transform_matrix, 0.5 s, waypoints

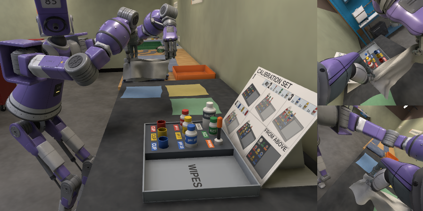R 436 58 278, 0 0 -100, -34 94 0, 0, tips 20 49 120, 19 61 124, 4 43 124, -13 49 121. L 607 121 292, 0 0 -100, -34 94 0, 0, tips 15 -46 123, 22 -50 126, 3 -45 124, -12 -47 122. Base. Camera 913 -978 480, -29 89 -36, 95 30 -3
right matrix: -0.941 -0.339 -0.004 0.436 -0.339 0.941 0.004 0.058 0.002 0.005 -1.000 0.278; gripper: 0.000; thumb: 0.020 0.049 0.120; index: 0.019 0.061 0.124; middle: 0.004 0.043 0.124; ring: -0.013 0.049 0.121
left matrix: -0.941 -0.338 0.003 0.607 -0.338 0.941 -0.004 0.121 -0.002 -0.004 -1.000 0.292; gripper: 0.000; thumb: 0.015 -0.046 0.123; index: 0.022 -0.050 0.126; middle: 0.003 -0.045 0.124; ring: -0.012 -0.047 0.122
base: 0.000 0.000 0.000

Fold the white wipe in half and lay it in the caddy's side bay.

right matrix: -0.939 -0.345 0.004 0.436 -0.345 0.939 -0.004 0.058 -0.003 -0.005 -1.000 0.278; thumb: 0.021 0.075 0.103; index: 0.020 0.041 0.116; middle: 0.005 0.034 0.118; ring: -0.013 0.048 0.121
left matrix: -0.938 -0.347 0.000 0.607 -0.347 0.938 0.000 0.120 0.000 0.000 -1.000 0.292; thumb: 0.021 -0.083 0.099; index: 0.017 -0.023 0.111; middle: 0.006 -0.035 0.118
